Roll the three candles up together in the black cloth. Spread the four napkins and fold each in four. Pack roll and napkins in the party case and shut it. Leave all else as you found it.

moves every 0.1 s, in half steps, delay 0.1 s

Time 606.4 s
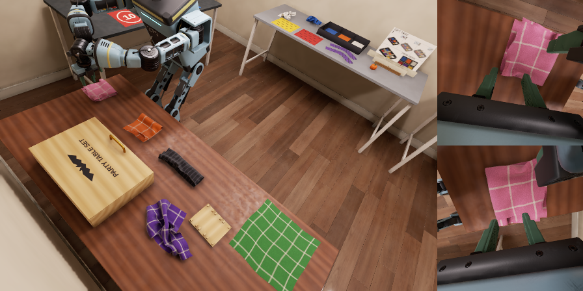C550 R371723548512599494435503424043e335671623 L367724522492599511564496577044e448671522

R548486550504498505500e493482507 L484486516493500496500
R548484550504500505500e495482504 L483486515493500496500
R548486550504500508500 L483486515493500496500
R548486550503500507500 L483486515494500498500
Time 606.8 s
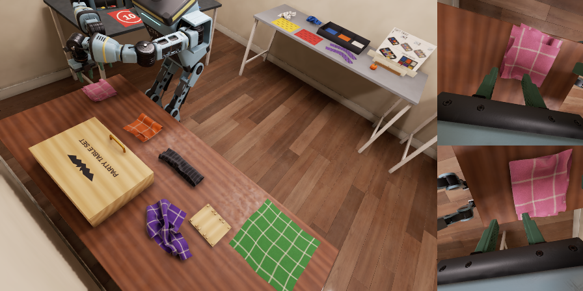C550 R382720561506600496435501424043e333668625 L363720525496600506564498576044e442668527

R550486551504500505500 L484488516495500497500
R547484549504500505500 L485488514493500496500
R541486542504500505500 L485488514
R534490535504500505500 L488490511497500498500
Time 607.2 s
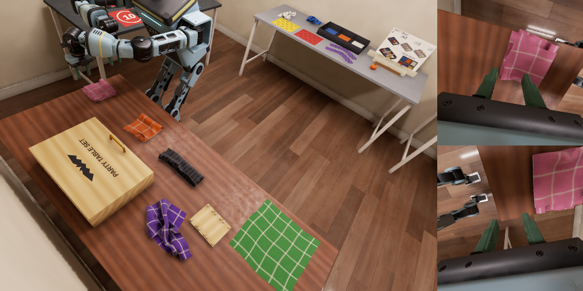C550 R391717570502600498435500424043e334667624 L360718528498600502564500577044e438666531

R526494525 L491494506497500498500
R516496516 L494498505
R507498507
hold
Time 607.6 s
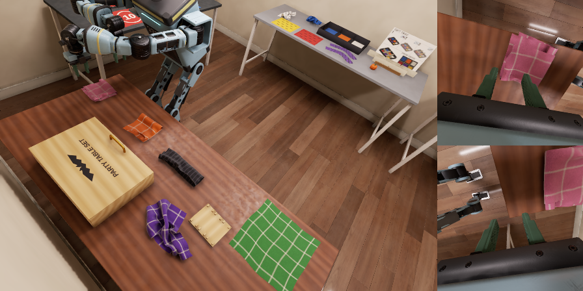C550 R396716575500600499435499424043e335666623 L358717530500600500564500577044e435665534

L500500500
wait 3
B500502500
B500503500
B500505500
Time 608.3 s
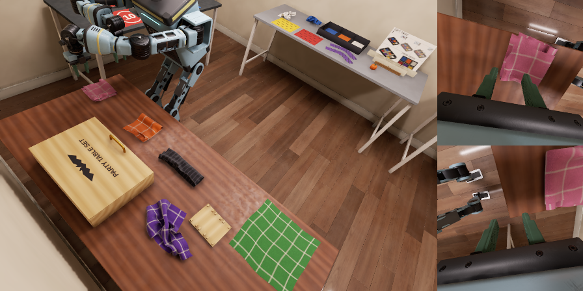C550 R396716575500600499435500424043e335666622 L358717530500600500564500577044e436665534

B500506500
B500507500
B500508500
B501510500
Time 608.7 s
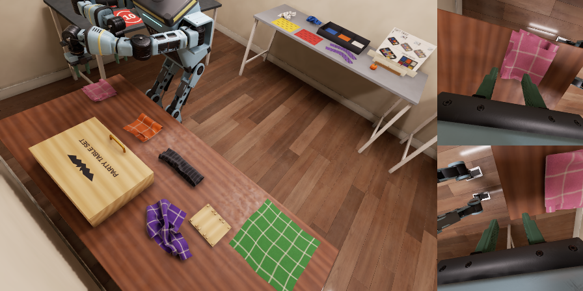C550 R398716573500600499435500424043e337666620 L360717528499600500564500577044e438665532

B501511500
B500512500
B500513500
B501514500
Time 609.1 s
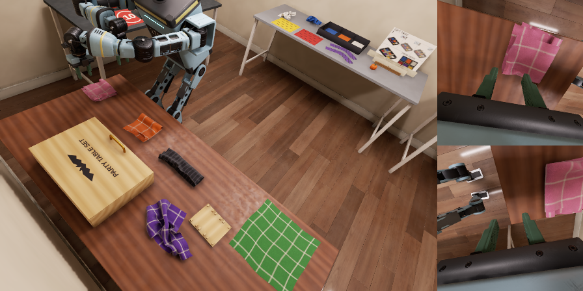C550 R402716569500600499435500424043e341666617 L364717524500600500564500577044e442665528

B501515500
B501517499
B501519499
B500520500
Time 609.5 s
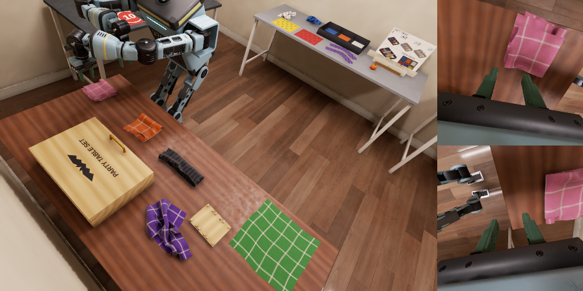C550 R406716565500600499435500424043e345666613 L368717520500600500564500576044e445665525

B500520500
B501521500
B501522500
B501523500
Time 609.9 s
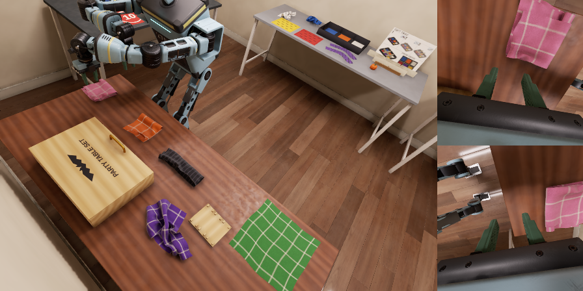C550 R414716559500600499435500424043e353666606 L375717514499600500564500576044e454665517

B501525500
B501526500
B501527500
B501528499
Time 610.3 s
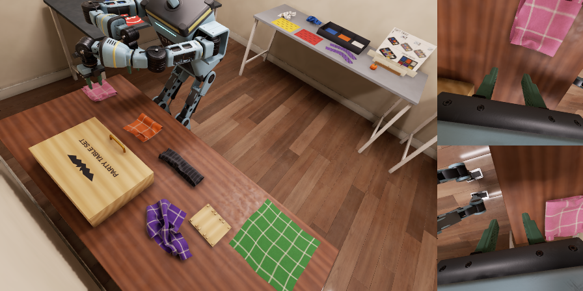C550 R421716552500600499435500424043e359666600 L382717507499600500564500576044e460665512

B501529499
B501529500
B501530500
B501532500
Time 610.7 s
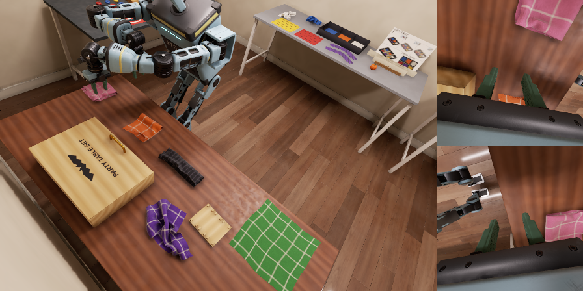C550 R431716543500600499435500424043e371666590 L393717498499600500565500576044e471665501

B501533500
B502533500
B502533499
B501534499
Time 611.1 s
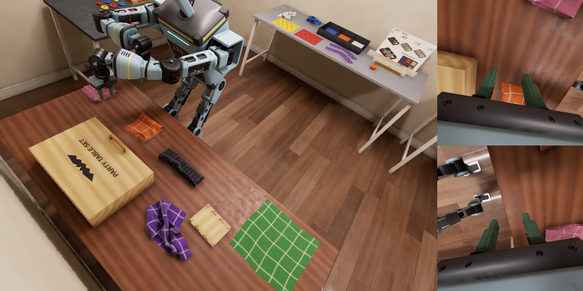C550 R441716533500600499435500424043e381666580 L403717488499600500565500576044e481665491

B501536500
B501536500
B501537500
B502537500
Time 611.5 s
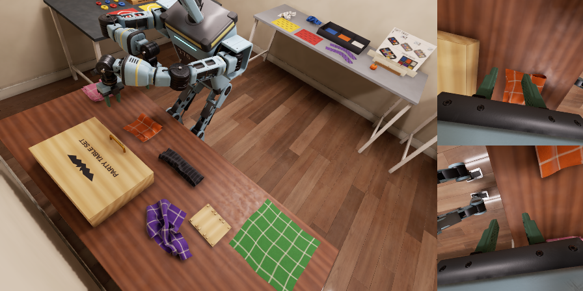C550 R453716523500600499435500424043e393666570 L414717478499600500565500576044e493665481

B502538500
B501538499
B501539499
B502539500
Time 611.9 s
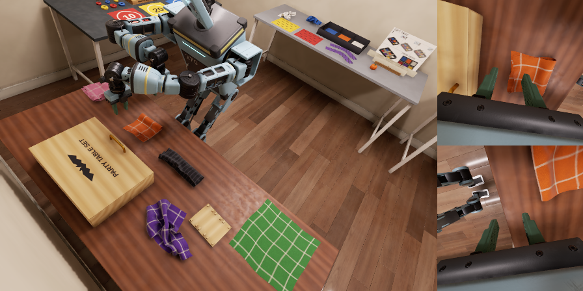C550 R464716512500600499435500424043e405666558 L426717467500600500565500576044e505665469

B502539500
L498500499 B501540500
B501540499
B502541499
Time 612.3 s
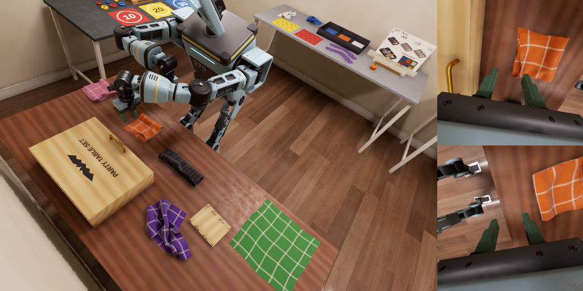C550 R477716500500600499435500424043e418666547 L438717455500600500565500576044e517665457

B502541500
B502541500
B501542500
B501542499
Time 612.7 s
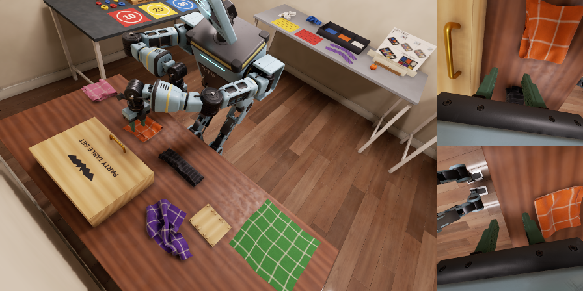C550 R490716488500600499435500424043e431666534 L451717443500600500565500576044e530665445

B501542499
B502542500
B502541500
B502541500
